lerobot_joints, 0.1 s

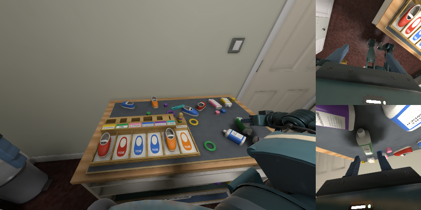R joints 83 130 -103 115 -115 30 -150, 265 -642 77, 61 -34 -71, 49 87 0, 50. L joints 118 62 -89 124 116 -104 66, 329 237 251, 0 0 -100, 0 -100 0, 110. Torso joints 338. Base. Camera 108 -37 472, 73 -34 -58, -43 -90 0
{"right_j1.pos": 82.9, "right_j2.pos": 129.8, "right_j3.pos": -102.6, "right_j4.pos": 115.3, "right_j5.pos": -115.0, "right_j6.pos": 29.9, "right_j7.pos": -150.3, "right_grip.pos": 45, "left_j1.pos": 118.4, "left_j2.pos": 62.1, "left_j3.pos": -89.1, "left_j4.pos": 124.3, "left_j5.pos": 116.3, "left_j6.pos": -103.5, "left_j7.pos": 65.5, "left_grip.pos": 100, "t1.pos": 337.7, "forward.pos": 0.0, "left.pos": 0.0, "turn_left.pos": 0.0}

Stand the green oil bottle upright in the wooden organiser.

{"right_j1.pos": 82.9, "right_j2.pos": 129.6, "right_j3.pos": -102.7, "right_j4.pos": 115.0, "right_j5.pos": -114.9, "right_j6.pos": 29.7, "right_j7.pos": -150.5, "right_grip.pos": 45, "left_j1.pos": 118.5, "left_j2.pos": 62.0, "left_j3.pos": -89.0, "left_j4.pos": 124.2, "left_j5.pos": 116.3, "left_j6.pos": -103.6, "left_j7.pos": 65.5, "left_grip.pos": 100, "t1.pos": 337.7, "forward.pos": -0.1, "left.pos": 0.0, "turn_left.pos": 0.0}
